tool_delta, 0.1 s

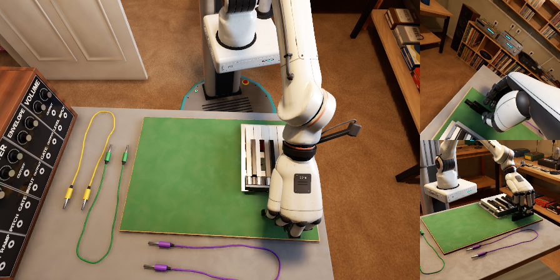R 188 629 134, 0 100 -3, -3 -3 -100, 16, tips 21 48 177, 34 86 178, 9 86 178, -14 57 94, -30 56 84. Camera 1545, -2 88 48, 100 3 0

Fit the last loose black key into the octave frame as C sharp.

R500499506500500500501t500500500i500500500m500501500r500500500l500500500
